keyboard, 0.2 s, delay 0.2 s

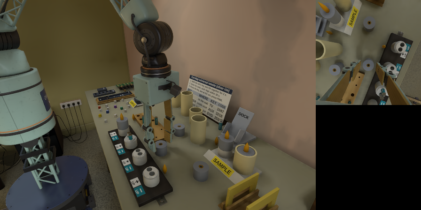R -14 374 512, 0 100 0, -78 0 -63, 62. Base. Camera 430, -2 42 91, 100 6 0

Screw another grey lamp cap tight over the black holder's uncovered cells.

> a1
